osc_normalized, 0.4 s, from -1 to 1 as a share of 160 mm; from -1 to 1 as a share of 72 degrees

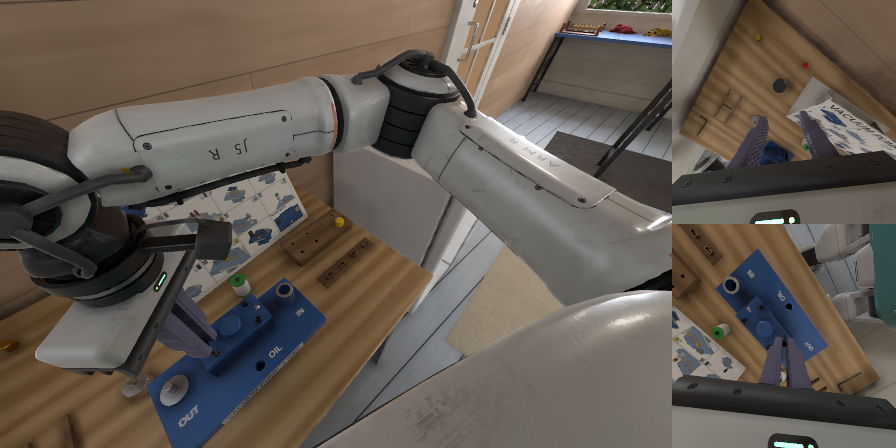R 319 80 972, 0 0 -100, -90 43 0, 9. L 540 282 1087, 0 0 -100, 91 -41 0, 54. Base. Camera 143 -34 1312, 63 -29 -72, -42 -91 0

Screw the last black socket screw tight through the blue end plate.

[0.000, 0.001, -0.055, 0.000, 0.000, 0.000, 0.99, 0.000, 0.000, 0.000, 0.000, 0.000, 0.000, 0.15, 0.000, 0.000, 0.000]
